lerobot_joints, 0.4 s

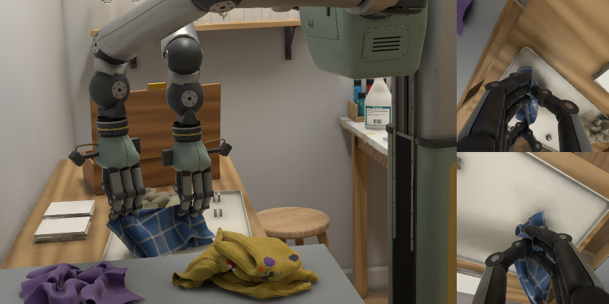R joints 93 -2 -116 92 -64 1 75, 444 59 79, 1 1 -100, -32 95 0, 0, tips 0 -11 145, 23 -3 144, 0 7 148, -23 -6 143. L joints 95 16 -117 78 -66 10 -91, 591 108 111, -1 1 -100, 44 -90 -1, 0, tips 0 5 142, 23 -10 147, 0 -11 146, -23 -10 147. Torso joints 746. Base. Camera 666 1471 511, -21 -95 -22, -97 22 -5
{"right_j1.pos": 92.5, "right_j2.pos": -1.6, "right_j3.pos": -115.7, "right_j4.pos": 92.4, "right_j5.pos": -63.7, "right_j6.pos": 0.6, "right_j7.pos": 74.9, "right_grip.pos": 0, "right_thumb_x.pos": 0.0, "right_thumb_y.pos": -10.6, "right_thumb_z.pos": 144.8, "right_index_x.pos": 23.0, "right_index_y.pos": -2.6, "right_index_z.pos": 143.8, "right_middle_x.pos": 0.0, "right_middle_y.pos": 6.7, "right_middle_z.pos": 148.1, "right_ring_x.pos": -23.0, "right_ring_y.pos": -6.2, "right_ring_z.pos": 143.3, "left_j1.pos": 95.4, "left_j2.pos": 15.8, "left_j3.pos": -117.0, "left_j4.pos": 77.6, "left_j5.pos": -66.5, "left_j6.pos": 10.3, "left_j7.pos": -91.5, "left_grip.pos": 0, "left_thumb_x.pos": 0.0, "left_thumb_y.pos": 5.3, "left_thumb_z.pos": 142.4, "left_index_x.pos": 23.0, "left_index_y.pos": -10.3, "left_index_z.pos": 146.7, "left_middle_x.pos": 0.0, "left_middle_y.pos": -11.3, "left_middle_z.pos": 145.7, "left_ring_x.pos": -23.0, "left_ring_y.pos": -10.0, "left_ring_z.pos": 147.0, "t1.pos": 746.5, "forward.pos": 0.0, "left.pos": 0.0, "turn_left.pos": 0.0}

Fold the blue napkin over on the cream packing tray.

{"right_j1.pos": 96.8, "right_j2.pos": 2.5, "right_j3.pos": -114.4, "right_j4.pos": 100.3, "right_j5.pos": -65.0, "right_j6.pos": 2.0, "right_j7.pos": 69.2, "right_grip.pos": 0, "right_thumb_x.pos": 0.0, "right_thumb_y.pos": 4.5, "right_thumb_z.pos": 137.3, "right_index_x.pos": 23.0, "right_index_y.pos": -3.7, "right_index_z.pos": 143.2, "right_middle_x.pos": 0.0, "right_middle_y.pos": -7.5, "right_middle_z.pos": 142.0, "right_ring_x.pos": -23.0, "right_ring_y.pos": -7.1, "right_ring_z.pos": 143.0, "left_j1.pos": 98.1, "left_j2.pos": 19.1, "left_j3.pos": -114.2, "left_j4.pos": 84.9, "left_j5.pos": -69.6, "left_j6.pos": 9.4, "left_j7.pos": -84.2, "left_grip.pos": 0, "left_thumb_x.pos": 0.0, "left_thumb_y.pos": -0.9, "left_thumb_z.pos": 139.3, "left_index_x.pos": 23.0, "left_index_y.pos": -10.0, "left_index_z.pos": 146.6, "left_middle_x.pos": 0.0, "left_middle_y.pos": -1.6, "left_middle_z.pos": 141.6, "left_ring_x.pos": -23.0, "left_ring_y.pos": -9.9, "left_ring_z.pos": 147.0, "t1.pos": 746.5, "forward.pos": 0.0, "left.pos": 0.0, "turn_left.pos": 0.0}
